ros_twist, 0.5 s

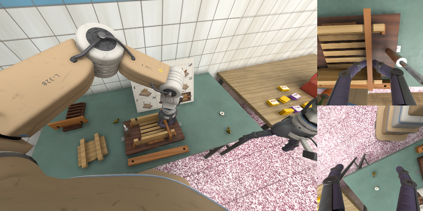R 330 -332 179, 0 0 -100, 0 100 0, 126, tips 0 -74 146, 0 74 147. L 377 46 69, 1 2 -100, 50 -86 -1, 6, tips 0 11 145, 0 -12 146. Base. Head 14 52. Camera 93 16 596, 60 15 -79, 25 -97 0

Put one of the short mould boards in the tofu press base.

right_twist: {linear: {x: 0.000, y: 0.000, z: 0.000}, angular: {x: 0.00, y: 0.00, z: 0.00}}
right_gripper: {position: 0.126}
right_thumb: {thumb_x: 0.000, thumb_y: 0.000, thumb_z: 0.000}
right_index: {index_x: 0.000, index_y: 0.000, index_z: 0.000}
left_twist: {linear: {x: 0.000, y: 0.000, z: 0.000}, angular: {x: 0.00, y: 0.00, z: 0.00}}
left_gripper: {position: 0.026}
left_thumb: {thumb_x: 0.000, thumb_y: 0.035, thumb_z: 0.005}
left_index: {index_x: 0.000, index_y: -0.038, index_z: 0.007}
cmd_vel: {linear: {x: 0.000, y: 0.000}, angular: {z: 0.000}}
head: {pan: 0.00, tilt: 0.00}
